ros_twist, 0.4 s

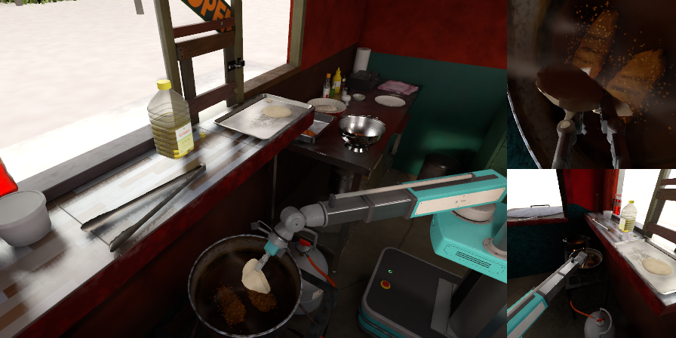R 593 673 822, 23 65 -73, 15 -76 -63, 14. Camera 271 1164 1628, 47 -67 -57, -82 -57 0

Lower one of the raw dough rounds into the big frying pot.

twist: {linear: {x: 0.017, y: -0.072, z: 0.023}, angular: {x: 0.30, y: 0.58, z: -0.28}}
gripper: {position: 0.014}
